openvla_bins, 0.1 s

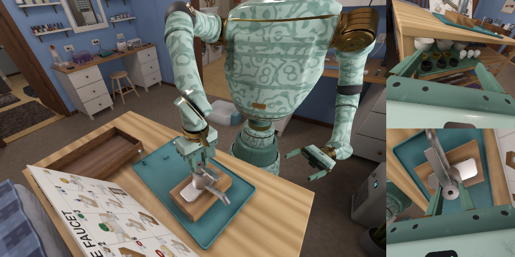R 19 112 530, 9 79 61, -83 40 -40, 31. L 438 156 712, -93 32 -18, -34 -60 73, 110. Base. Camera 567, -8 -79 -61

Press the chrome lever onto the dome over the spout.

127 128 128 128 128 128 54 128 128 128 128 128 128 255 128 128 128
